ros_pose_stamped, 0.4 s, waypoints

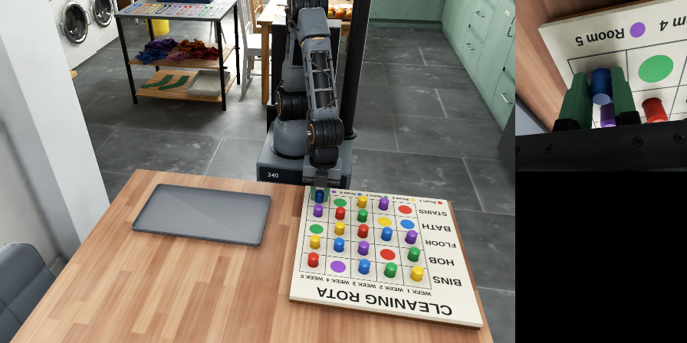R 365 111 980, 0 0 -100, -2 100 0, 23. Base. Camera 1215 131 1665, -79 -18 -59, -21 98 -1
pose: {position: {x: 0.3649, y: 0.1109, z: 0.9799}, orientation: {x: -0.012, y: 1.000, z: 0.000, w: 0.000}}
gripper: {position: 0.0227}
base: {forward: 0.0000, left: 0.0000, turn_left: 0.000}

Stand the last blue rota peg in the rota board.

pose: {position: {x: 0.3652, y: 0.1110, z: 0.9767}, orientation: {x: -0.013, y: 1.000, z: 0.000, w: 0.001}}
gripper: {position: 0.0377}
